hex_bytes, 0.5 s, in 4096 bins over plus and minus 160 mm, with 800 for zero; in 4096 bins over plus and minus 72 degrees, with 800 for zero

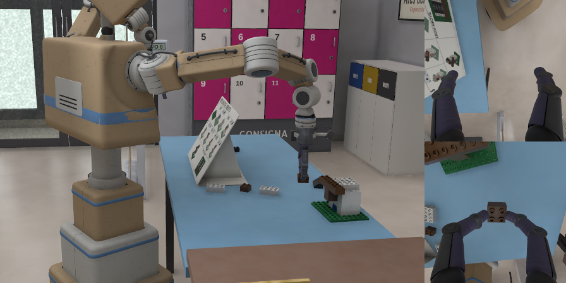R 278 476 1501, 0 100 0, -6 0 -100, 24, tips 0 -18 145, 0 23 145. L -256 333 2039, 0 100 1, -99 0 -15, 126, tips 0 75 146, 0 -73 147. Base. Camera 629, 0 24 97, 100 -1 0

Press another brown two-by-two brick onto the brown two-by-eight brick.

7FD7F97FB800800800EC28008008008008008007F880480280080080000080080080080080080089B2C7973
